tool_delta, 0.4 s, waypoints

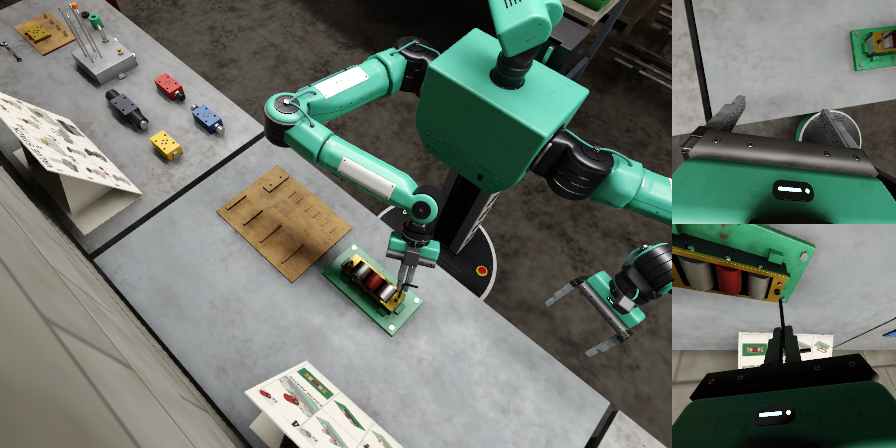R 181 953 393, -14 82 -55, 97 -1 -26, 5. L 518 889 278, -45 86 -25, -48 0 88, 110. Base. Camera 1084, 2 86 50, 100 -2 0

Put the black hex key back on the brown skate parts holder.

R504466485489501532495 L501501500500500500500 B500500500
